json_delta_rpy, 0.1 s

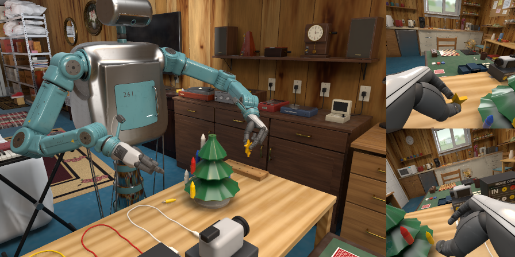R 478 -185 981, 30 76 -57, 93 -37 0, 25, tips 15 19 124, 15 75 126, 6 44 74. L 573 176 973, 2 -70 -72, -100 -2 0, 0, tips 15 -36 124, 16 -55 125, 7 -44 65. Base. Camera 1116 -676 1345, -67 68 -29, 72 70 -2

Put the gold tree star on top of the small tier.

{"right": {"grip": 0.25}, "left": {"position": {"x": -1.9, "y": -17.6, "z": 15.7}, "rotation": {"roll": -0.2, "pitch": -0.2, "yaw": -0.6}}}
